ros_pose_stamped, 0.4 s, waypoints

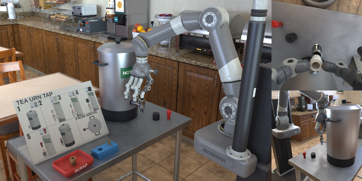R 573 109 197, -1 0 -100, -19 98 0, 22, tips 0 -25 158, 30 96 176, 0 20 160, -30 95 176. Camera -553 1044 759, 73 -58 -35, -62 -78 0
pose: {position: {x: 0.5727, y: 0.1088, z: 0.1965}, orientation: {x: 0.095, y: -0.996, z: 0.002, w: 0.005}}
gripper: {position: 0.0218}
thumb: {thumb_x: 0.0000, thumb_y: -0.0253, thumb_z: 0.1577}
index: {index_x: 0.0303, index_y: 0.0958, index_z: 0.1758}
middle: {middle_x: 0.0000, middle_y: 0.0198, middle_z: 0.1599}
ring: {ring_x: -0.0303, ring_y: 0.0945, ring_z: 0.1762}

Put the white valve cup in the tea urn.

pose: {position: {x: 0.5717, y: 0.1090, z: 0.1899}, orientation: {x: 0.094, y: -0.995, z: 0.013, w: -0.003}}
gripper: {position: 0.0070}
thumb: {thumb_x: 0.0000, thumb_y: -0.0213, thumb_z: 0.1553}
index: {index_x: 0.0303, index_y: 0.0963, index_z: 0.1755}
middle: {middle_x: 0.0000, middle_y: 0.0131, middle_z: 0.1563}
ring: {ring_x: -0.0303, ring_y: 0.0941, ring_z: 0.1758}
